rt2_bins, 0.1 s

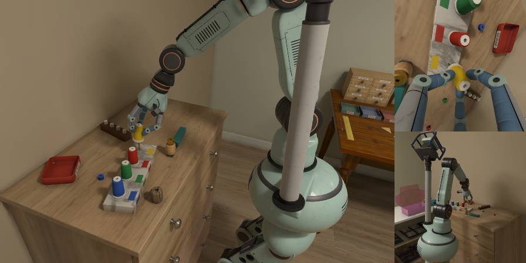R 393 297 115, 30 30 -91, 91 20 37, 24, tips 0 -19 147, 17 10 146, -18 10 146. Base. Camera -140 821 563, 44 -73 -52, -84 -55 6

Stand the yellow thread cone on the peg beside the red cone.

0 128 128 124 125 130 130 239 128 128 128 128 128 128 128 128 128 128 128 128
